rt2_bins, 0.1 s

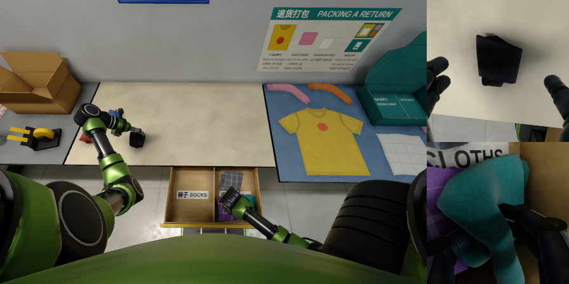R 211 -156 719, 1 -63 -78, 0 -78 63, 9, tips 0 -17 147, 12 8 146, -12 11 147. L 547 431 908, 24 6 -97, 0 -100 -6, 110, tips 0 64 146, 12 -63 147, -12 -63 146. Base. Head 0 62. Camera 97 1 1665, 47 0 -88, 0 -100 0

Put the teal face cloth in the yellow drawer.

0 128 127 128 130 128 128 251 128 120 129 128 136 129 128 135 129 128 128 128 128 128 128 33 128 128 128 128 128 128 128 128 128 128 128 128 128 128
